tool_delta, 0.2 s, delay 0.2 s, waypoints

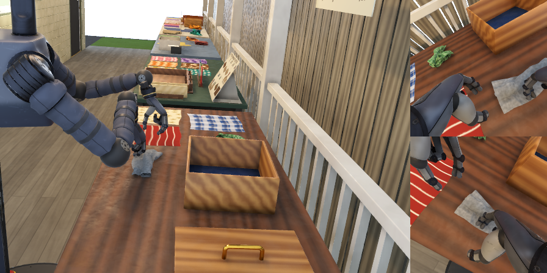R -262 631 1591, -50 84 22, 87 49 8, 59, tips 15 10 125, 24 84 125, 6 84 126, -10 40 66, -21 39 59. L -182 592 1728, -27 93 -25, -96 -26 5, 47, tips 15 -16 125, 23 -78 126, 6 -78 125, -10 -40 66, -22 -39 59. Base. Camera 686, 3 33 94, 100 -8 0

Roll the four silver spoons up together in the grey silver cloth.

R489504466491501500483t501514499i499492500m500493498r500500498l500501498 L518495503501500500522t500511500i500489500m500488500r500500500l501500500 B500500500
